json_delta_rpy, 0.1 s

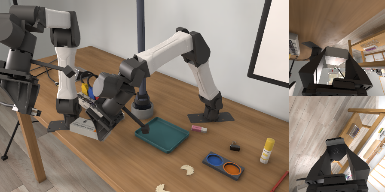R 367 -337 274, 57 -20 -80, 82 7 57, 46. L 253 -152 93, -17 -56 -81, 89 -44 12, 60. Camera 925 -101 618, -86 10 -49, 11 99 1

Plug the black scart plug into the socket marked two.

{"right": {"grip": 0.49}, "left": {"position": {"x": 3.5, "y": 4.3, "z": 3.2}, "rotation": {"roll": -1.3, "pitch": -0.4, "yaw": 5.2}, "grip": 0.66}}
